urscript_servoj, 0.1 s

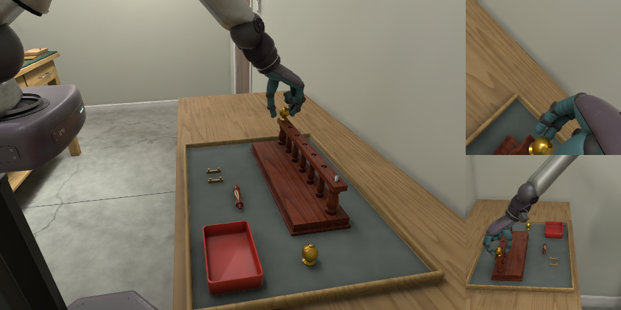R joints -11 44 4 92 -30 9 30, 638 153 986, -2 -1 -100, 98 19 -2, 36, tips 15 21 124, 24 72 125, 7 72 125, -10 40 65, -22 39 59. Torso joints 781. Base. Camera 393 -567 1265, 13 87 -48, 99 -16 -2
servoj([-0.1970, 0.7679, 0.0688, 1.6059, -0.5233, 0.1638, 0.5323])
rq_move(158)
set_thumb([0.015, 0.021, 0.124])
set_index([0.024, 0.072, 0.125])
set_middle([0.007, 0.072, 0.125])
set_ring([-0.010, 0.040, 0.065])
set_little([-0.022, 0.039, 0.059])
set_torso([0.781])
set_base([0.000, 0.000, 0.0000])

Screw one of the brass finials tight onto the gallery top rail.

servoj([0.2413, 0.8780, 0.5822, 1.5579, -0.5015, 0.2445, -0.0980])
set_middle([0.007, 0.072, 0.126])
set_ring([-0.010, 0.041, 0.066])
